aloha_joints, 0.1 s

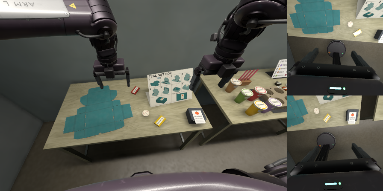R joints -14 134 31 118 -76 42 141, 405 -288 556, 0 0 -100, 0 -100 0, 110. L joints 127 18 -117 91 -75 35 159, 505 77 503, 0 0 -100, 0 -100 0, 110. Torso joints 934. Base. Camera 132 -11 861, 63 -7 -77, -11 -99 0
[2.217, 0.312, -2.045, 1.585, -1.315, 0.604, 2.775, 1.00, -0.252, 2.343, 0.547, 2.053, -1.321, 0.730, 2.467, 1.00, 0.934, 0.000, 0.000, 0.000]

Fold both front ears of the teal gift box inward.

[2.213, 0.315, -2.054, 1.573, -1.312, 0.607, 2.760, 1.00, -0.269, 2.361, 0.558, 2.041, -1.313, 0.735, 2.475, 1.00, 0.934, 0.009, 0.009, 0.006]
